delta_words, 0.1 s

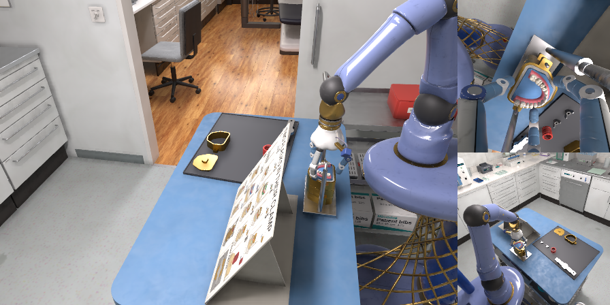R 254 663 851, 0 100 0, -98 0 20, 72, tips 0 -44 146, 38 22 147, -39 23 146. Base. Camera 779, -2 57 82, 100 4 0

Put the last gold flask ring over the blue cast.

R left 5 up 3 away 5t500500500i500500500m500500500
